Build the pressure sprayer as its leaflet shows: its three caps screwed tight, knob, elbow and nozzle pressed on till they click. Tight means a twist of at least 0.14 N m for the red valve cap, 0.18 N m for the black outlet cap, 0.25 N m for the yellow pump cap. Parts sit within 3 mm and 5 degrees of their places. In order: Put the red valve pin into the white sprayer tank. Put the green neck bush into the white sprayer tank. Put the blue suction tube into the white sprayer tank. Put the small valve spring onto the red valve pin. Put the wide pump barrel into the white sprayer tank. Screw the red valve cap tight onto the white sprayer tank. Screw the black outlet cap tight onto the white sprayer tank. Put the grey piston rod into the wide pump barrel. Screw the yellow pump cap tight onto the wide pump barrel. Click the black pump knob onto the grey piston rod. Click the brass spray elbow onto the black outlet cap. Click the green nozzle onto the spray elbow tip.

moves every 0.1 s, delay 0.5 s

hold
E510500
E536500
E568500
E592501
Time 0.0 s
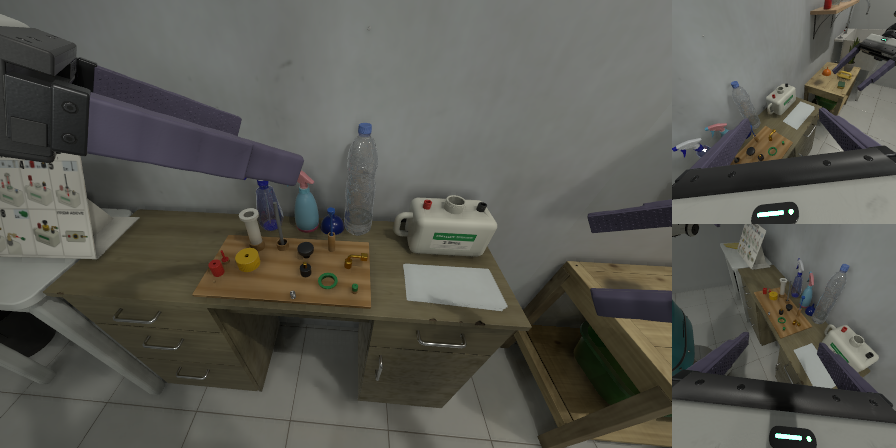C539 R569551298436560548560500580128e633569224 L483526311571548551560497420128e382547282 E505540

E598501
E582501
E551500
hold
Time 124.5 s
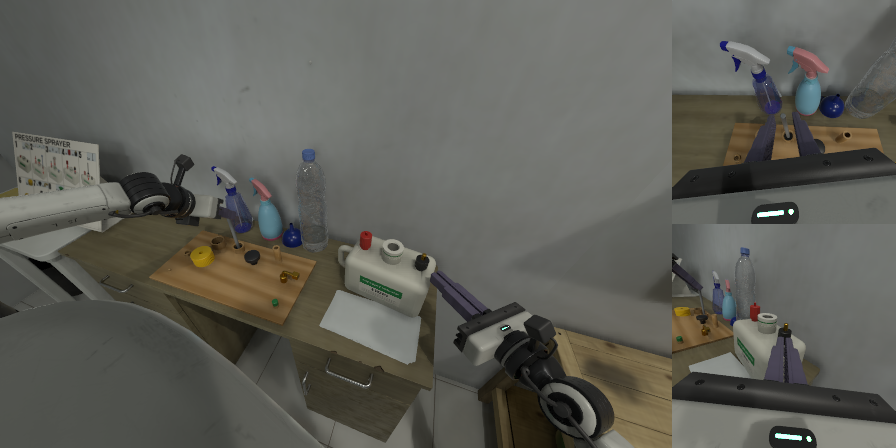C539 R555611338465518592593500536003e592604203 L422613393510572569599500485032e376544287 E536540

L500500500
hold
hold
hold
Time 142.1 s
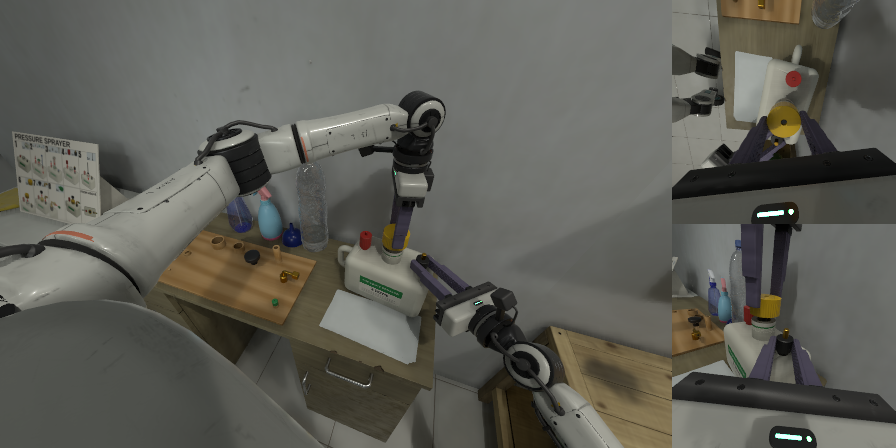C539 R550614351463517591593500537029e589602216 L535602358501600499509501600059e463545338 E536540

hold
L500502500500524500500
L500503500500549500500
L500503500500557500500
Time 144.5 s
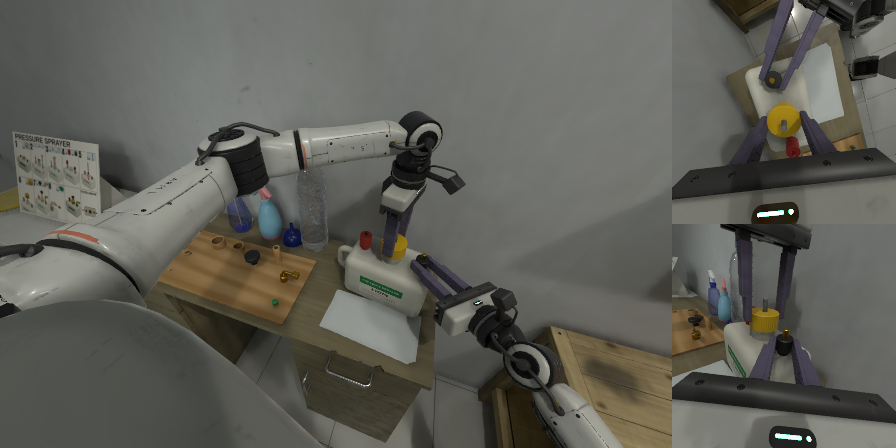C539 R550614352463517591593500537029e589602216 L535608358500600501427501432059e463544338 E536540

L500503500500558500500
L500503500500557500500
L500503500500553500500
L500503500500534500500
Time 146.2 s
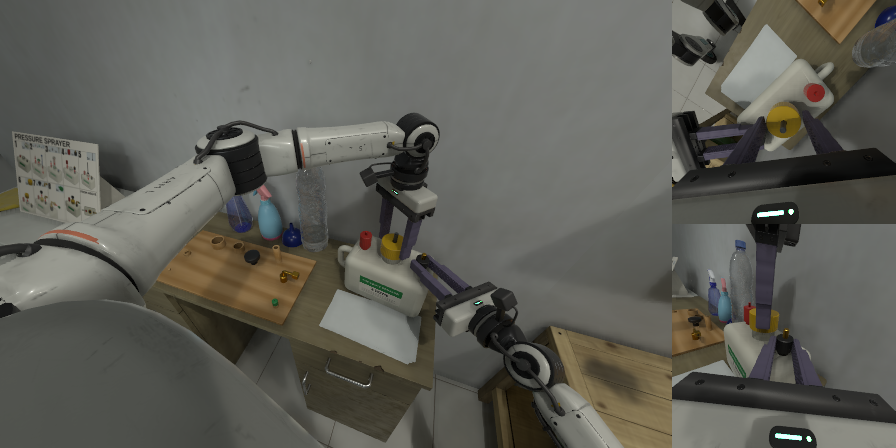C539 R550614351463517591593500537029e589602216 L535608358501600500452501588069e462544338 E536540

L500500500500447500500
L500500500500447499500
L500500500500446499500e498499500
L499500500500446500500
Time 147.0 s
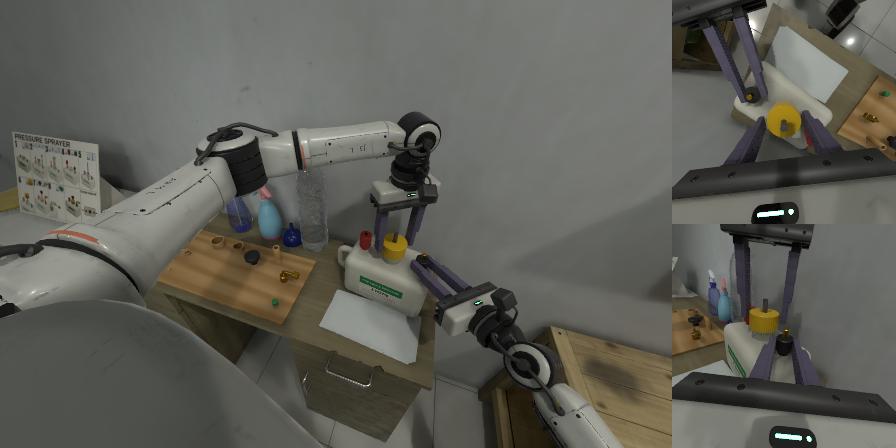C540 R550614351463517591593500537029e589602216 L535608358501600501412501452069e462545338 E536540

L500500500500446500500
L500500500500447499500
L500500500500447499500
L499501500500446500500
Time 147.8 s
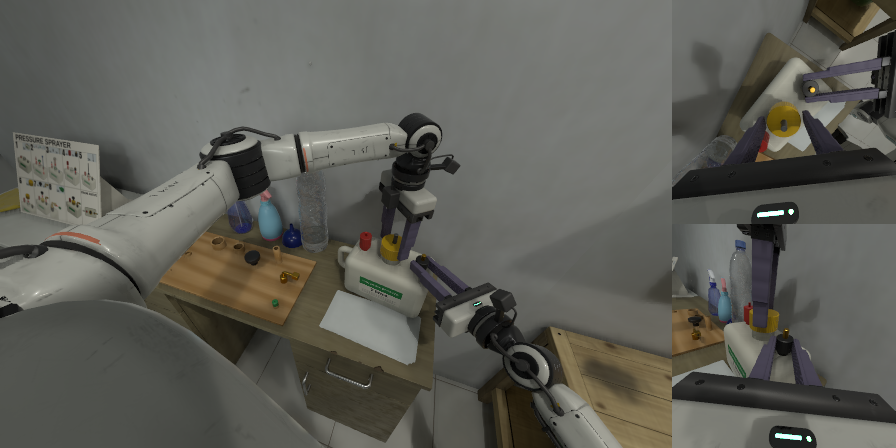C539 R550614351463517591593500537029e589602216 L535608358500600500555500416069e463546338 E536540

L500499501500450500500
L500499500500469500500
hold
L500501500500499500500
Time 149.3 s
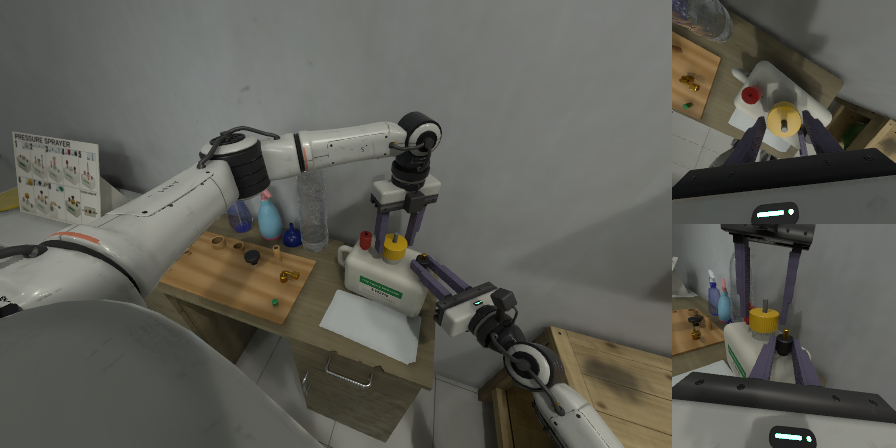C539 R550614351463517591593500537029e589602216 L535608358500600499595500531065e463546338 E536540

L500500500500549500500
L500500500500554500500
L500500500500554500500
L500500500500554500500
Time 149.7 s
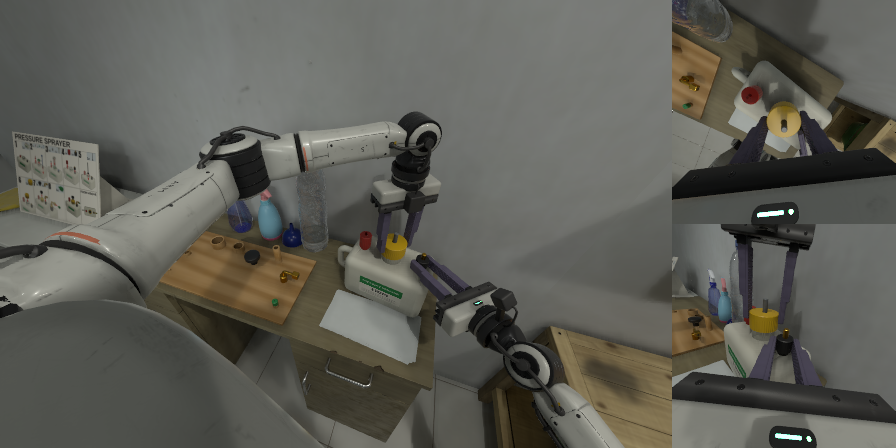C539 R550614351463517591593500537029e589602216 L535608358500600499596500529059e463546338 E536540

L500500500500554500500
L500500500500554500500
L500500500500554500500
L500500500500553500500
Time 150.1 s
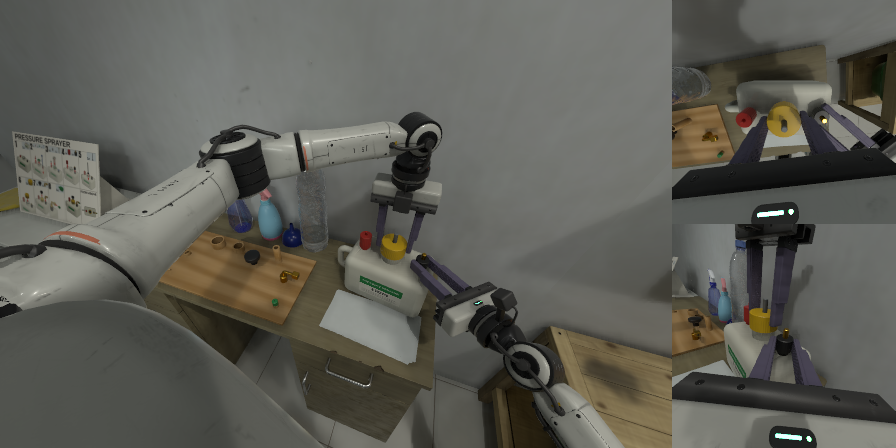C539 R550614351463517591593500537029e589602216 L535608358499600500585500448059e463545338 E536540

L500500500500553500500
L500500500500554500500
L500500500500554500500
L500501500500554500500
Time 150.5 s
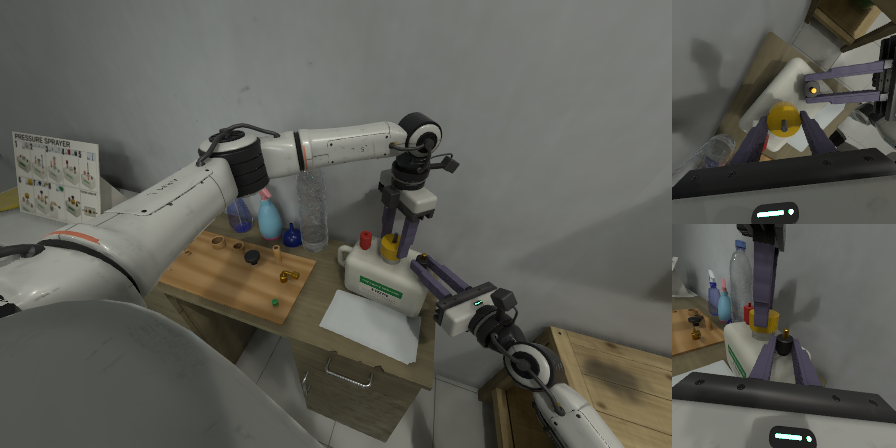C539 R550614351463517591593500537029e589602216 L535608358500600500519500402059e463545338 E536540

L500501500500554500500
L500501500500554500500
L500501500500554500500
L500501500500554500500
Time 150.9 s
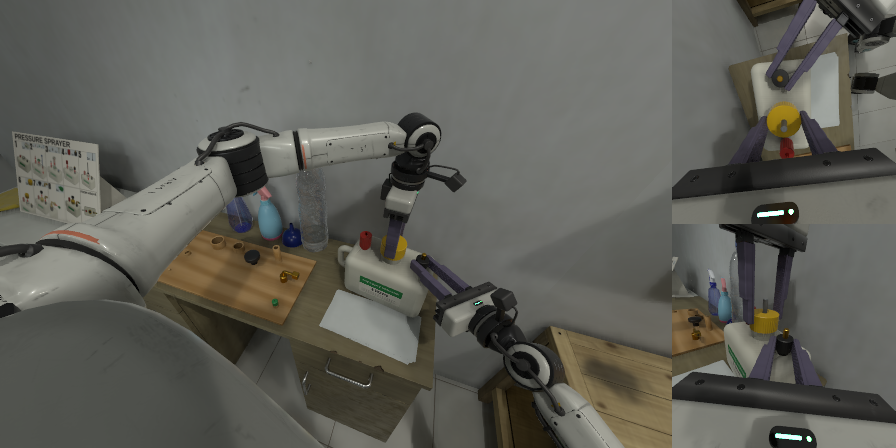C539 R550614351463517591593500537029e589602216 L535608358500600501449500414059e463544338 E536540

L500501500500553500500
L500501500500553500500
L500501500500554500500
L500501500500554500500
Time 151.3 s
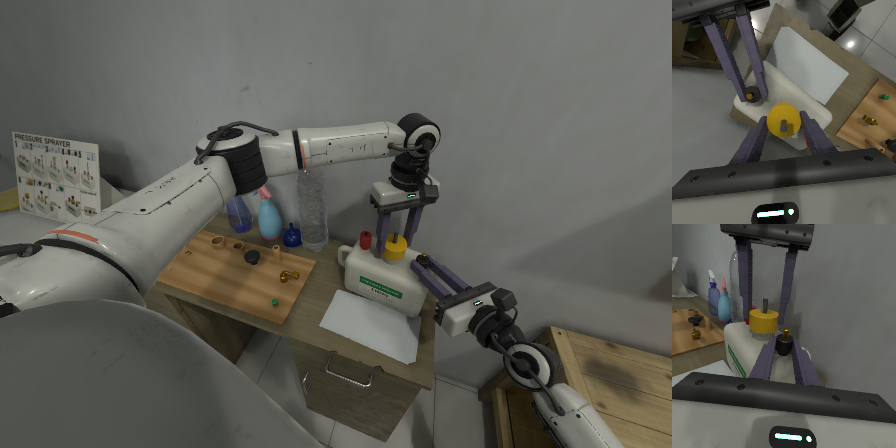C539 R550614351463517591593500537029e589602216 L535608358500600500402500479059e463544338 E536540

L500501500500542500500
L500501500500520500500
hold
hold
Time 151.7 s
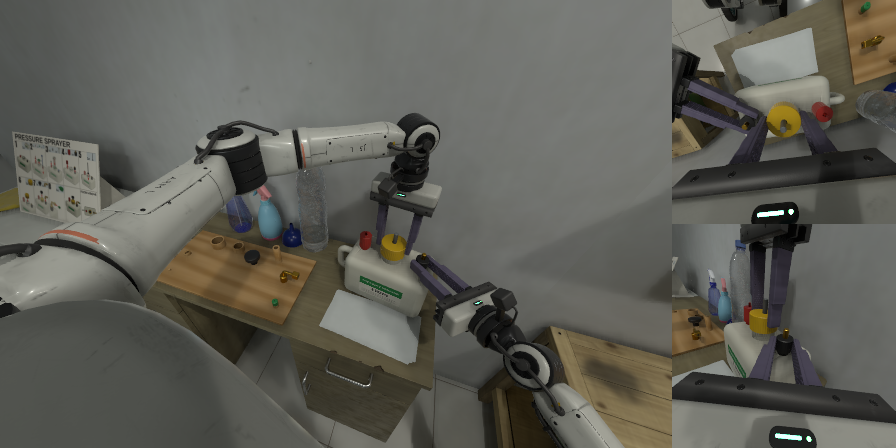C539 R550614351463517591593500537029e589602216 L535609358501600500425501566059e463544338 E536540

L500501500500499500510
L500501500500500500509
hold
hold
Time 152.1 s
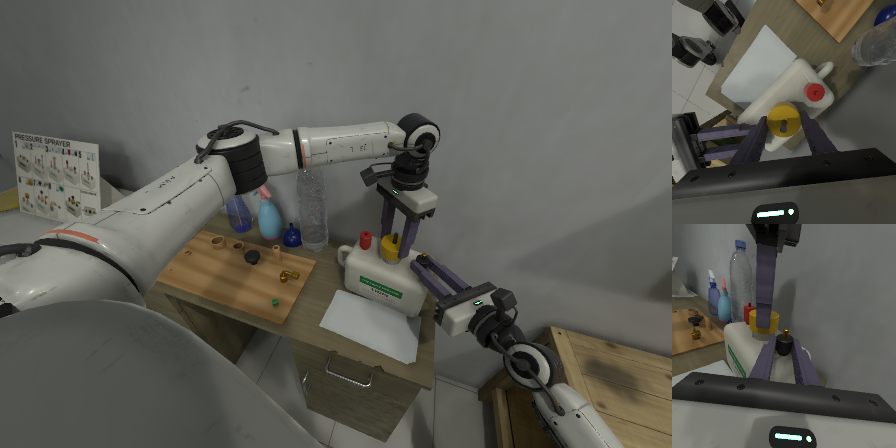C539 R550614351463517591593500537029e589602216 L535609358501600500455500589059e463544338 E536540

L500499500500496499500
L500499500500477499500
L500499500500457500500
L500500500500448500500
L500500500500447500500
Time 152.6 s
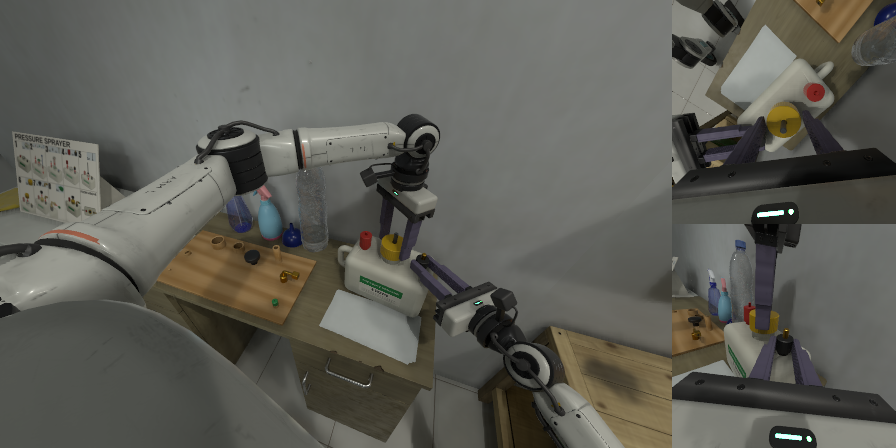C539 R550614351463517591593500537029e589602216 L535609358500600500455500589069e463544338 E536540

L499500500500447500500
L500500500500447500500
L500500501500447500500
L500500500500447500500
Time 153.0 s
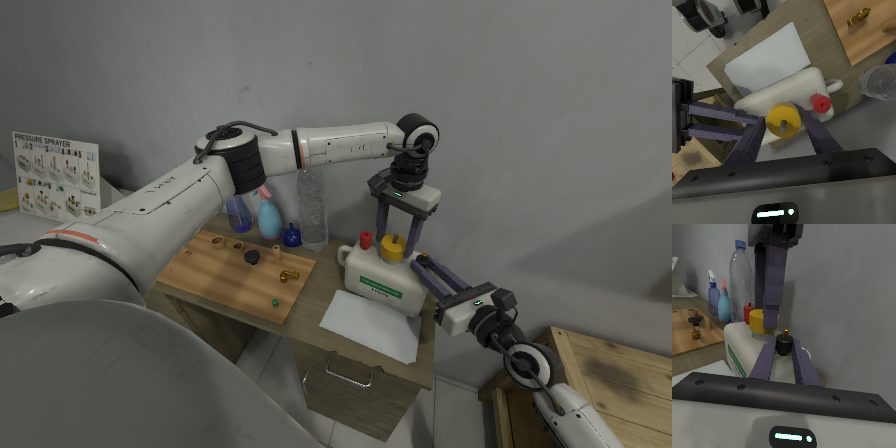C539 R550614351463517591593500537029e589602216 L535609358501600500415501553068e462544338 E536540

L500500500500447499500
L500500500500447499500
L500500500500447500500e501497500
L500500499500447500500
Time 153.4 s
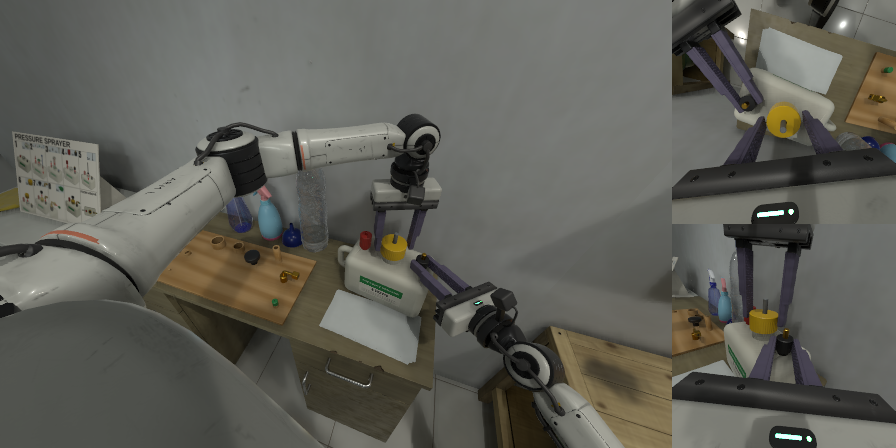C539 R550614351463517591593500537029e589602216 L535609358500600501403500474068e463544338 E536540

L500499499500447500500
L499500500500447500500
L500500500500447500500
L500500500500447499500
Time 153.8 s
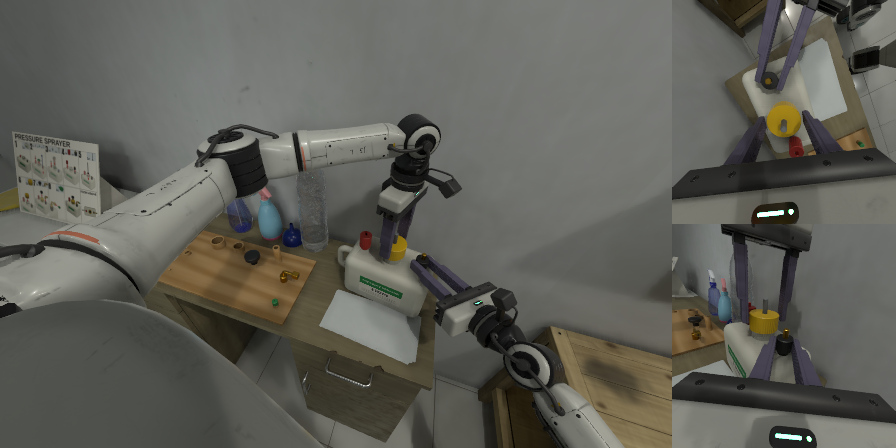C539 R550613351463517591593500537029e589602216 L535609358500600501453501412068e463544338 E536540

L500500500500447499500
L500500500500447500500
L500500499500447500500
L501500499500447500500
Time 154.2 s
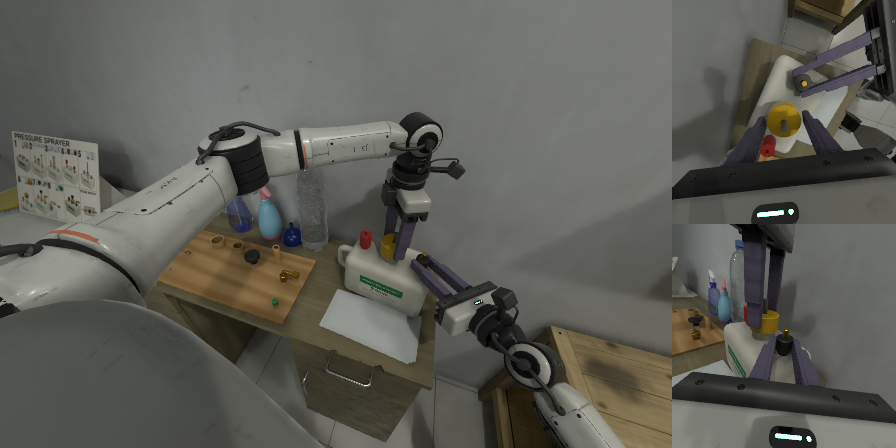C539 R550613351463517591593500537029e589602216 L535608358499600500532501405068e463544338 E536540

L500500500500447500500
L500500500500451500500
L500500501500469500500
hold
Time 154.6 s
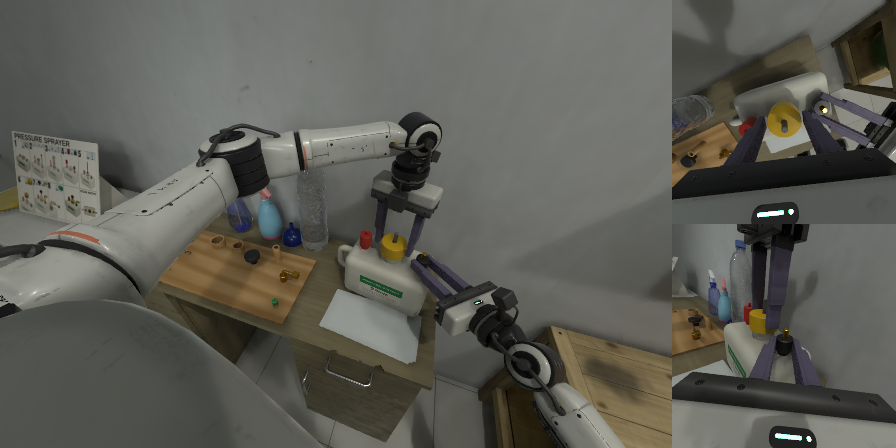C539 R550613351463517591593500537029e589602216 L535608358500600500591500459068e463545338 E536540

hold
hold
L500500500500500500460
L500500500500500500460
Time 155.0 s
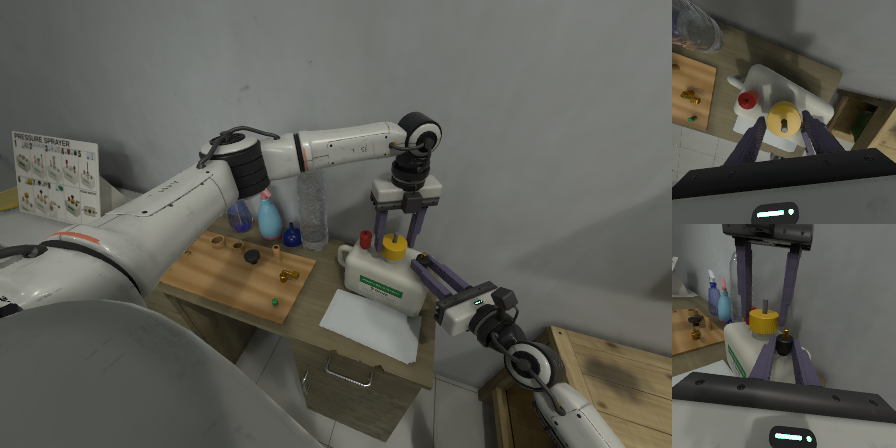C539 R550613351463517591593500537029e589602216 L535608358500600500597500525068e463546338 E536540

L500500500500500500460
L500500500500500500460
L500500500500500500490
L500500500500500500490
L500500500500512500490
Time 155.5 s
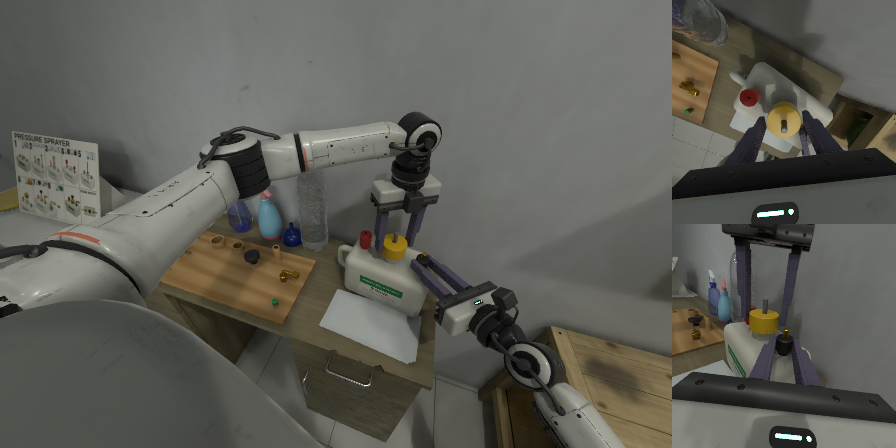C539 R550613351463517591593500537029e589602216 L535608358500600499597500526068e463546338 E536540

L500500500500534500500
L500500500500549500500
L500500500500553500500
L500501500500553500500
L500501500500553500500
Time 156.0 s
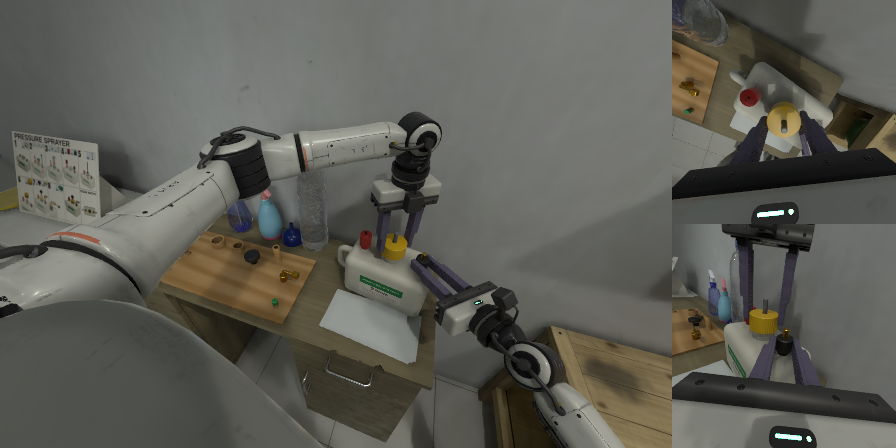C539 R550613351463517591593500537029e589602216 L535608358500600499597500524059e463546338 E536540

L499501500500553500500
L499501500500553500500
L499501500500553500500
L500501500500553500500
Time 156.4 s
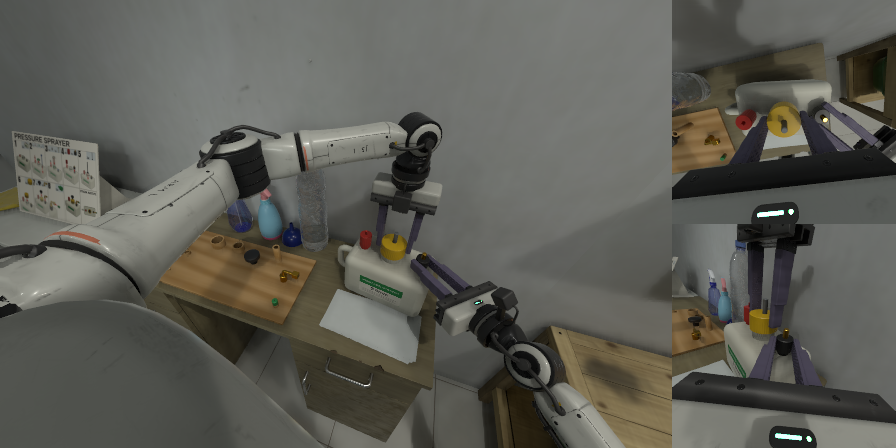C539 R550613351463517591593500537029e589602216 L535608358499600500583500444059e463545338 E536540

L500501500500553500500
L500501500500553500500
L500501500500553500500
L500501500500553500500
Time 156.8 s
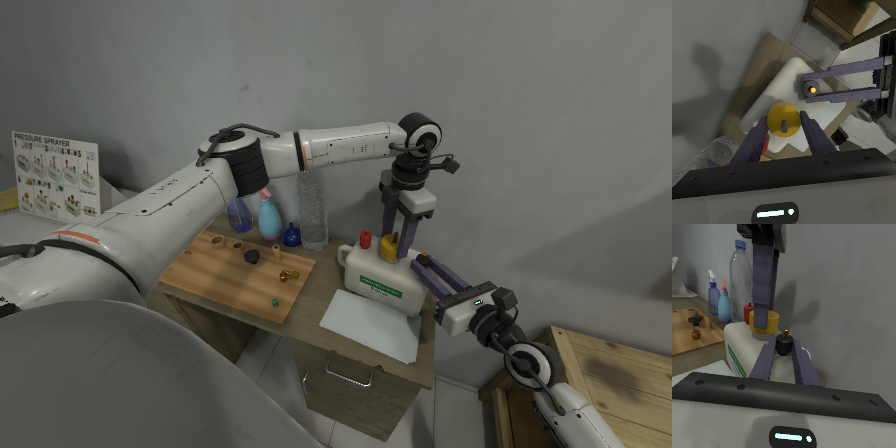C539 R550613351463517591593500537029e589602216 L535608358500600500516500401059e463545338 E536540

L500501500501553500500
L500501500501553500500
L500501501500553500500
L500501501500553500500
